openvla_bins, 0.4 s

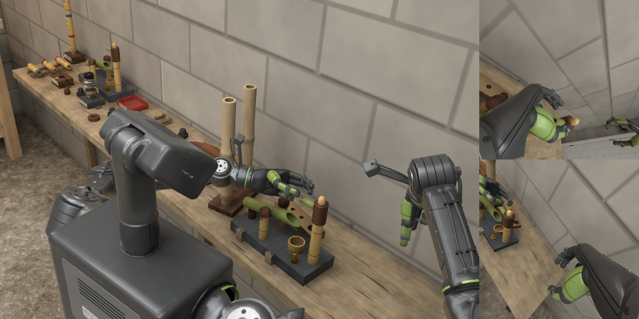R 339 145 1034, -6 86 50, 43 -44 79, 46, tips 15 16 124, 24 77 125, 6 77 125, -10 40 66, -22 39 60. L 159 76 1290, 66 35 -67, -74 11 -67, 38, tips 15 -20 124, 23 -73 125, 6 -74 125, -10 -40 66, -22 -39 59. Base. Camera 971, 4 -85 -53

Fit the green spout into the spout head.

128 128 128 128 128 128 122 128 128 128 128 128 128 128 128 128 128 128 128 128 128 128 125 121 128 128 128 128 102 128 128 128 128 128 128 128 128 128 128 128 128 128 128 128 128 128 128
